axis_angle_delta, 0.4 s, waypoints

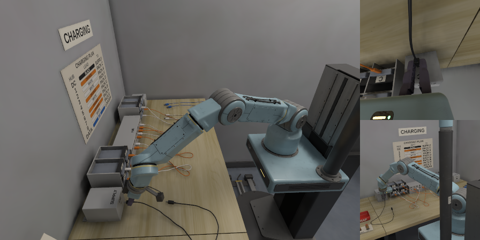R 738 276 57, 38 0 -93, -1 100 -1, 10. Base. Camera 557 744 707, -1 -84 -54, -100 3 -2

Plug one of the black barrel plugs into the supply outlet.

position: 0.8 0.2 -0.1; gripper: 0.0
base: 0.0 0.0 0.0
